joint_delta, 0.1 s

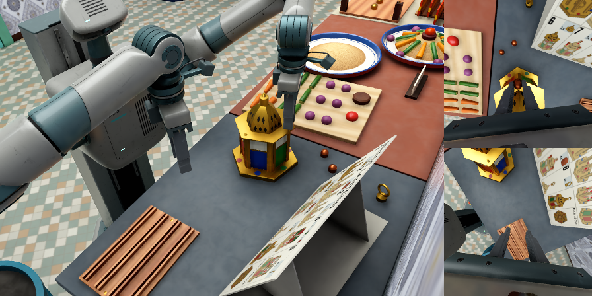R joints 123 29 -83 108 -54 102 23, 454 -98 240, 0 0 -100, 88 -47 0, 42. L joints 131 45 -110 112 -60 90 87, 508 239 151, 0 0 -100, 42 -91 0, 22. Torso joints 488. Base. Camera 939 -449 794, -53 52 -67, 75 66 -8

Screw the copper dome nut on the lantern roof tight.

R501500500499501501500500 L460508556500483532148493 B500500500
